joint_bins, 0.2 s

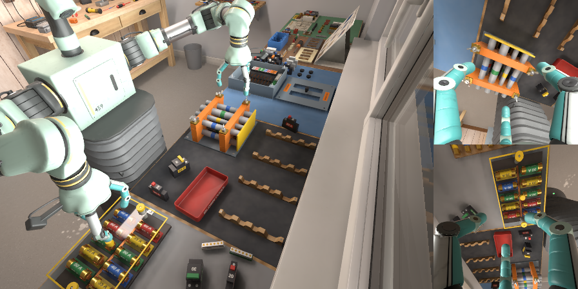R joints 117 57 -101 104 -115 122 43, 454 -331 1011, 0 0 -100, -77 63 0, 76, tips 0 -46 147, 40 23 147, -40 23 146. L joints 111 52 -92 98 -121 129 -36, 480 308 1021, 0 0 -100, 80 -60 0, 118, tips 0 67 147, 58 -33 147, -58 -34 147. Torso joints 278. Base. Camera 814 -429 1492, -36 61 -70, 88 48 -4

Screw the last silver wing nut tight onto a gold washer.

done
